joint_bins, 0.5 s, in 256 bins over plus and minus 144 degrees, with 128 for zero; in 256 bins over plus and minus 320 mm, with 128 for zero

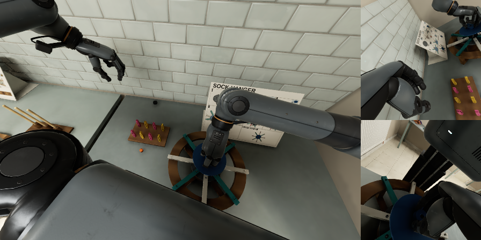R joints 69 50 -67 129 119 -88 -83, 302 -30 997, 1 1 -100, -99 10 -1, 21, tips 16 28 123, 25 63 125, 6 67 125, -14 43 56. L joints 82 127 -77 118 139 -65 -49, 420 417 1153, 0 0 -100, -61 79 0, 24, tips 17 -26 124, 25 -67 125, 6 -66 125, -13 -40 67. Torso joints 701. Base. Camera 118 26 1445, 55 20 -81, 35 -94 0

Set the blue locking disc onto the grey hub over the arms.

127 128 127 128 126 129 128 17 128 128 128 128 128 128 128 128 128 128 128 128 128 128 128 128 128 128 128 63 128 128 128 128 128 128 128 128 128 128 128 128 128 128 128 128
